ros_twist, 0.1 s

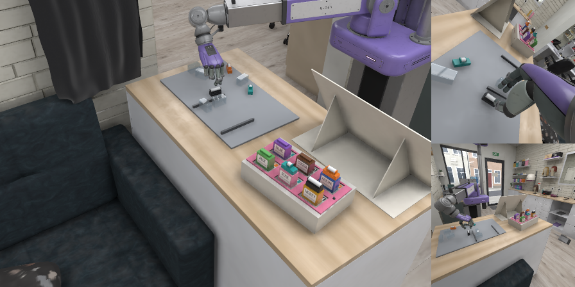R 627 -195 956, 0 0 -100, 13 99 0, 25, tips 15 28 122, 23 67 123, 6 67 123, -8 32 79, -18 32 71. Base. Camera 1453 959 1869, -44 -61 -65, -82 58 1

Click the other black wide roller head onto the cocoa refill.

twist: {linear: {x: 0.000, y: -0.006, z: -0.048}, angular: {x: 0.00, y: 0.00, z: 0.00}}
gripper: {position: 0.025}
thumb: {thumb_x: 0.000, thumb_y: 0.000, thumb_z: 0.000}
index: {index_x: 0.000, index_y: 0.000, index_z: 0.000}
middle: {middle_x: 0.000, middle_y: 0.000, middle_z: 0.000}
ring: {ring_x: 0.000, ring_y: 0.000, ring_z: 0.000}
little: {little_x: 0.000, little_y: 0.000, little_z: 0.000}
cmd_vel: {linear: {x: 0.000, y: 0.000}, angular: {z: 0.00}}
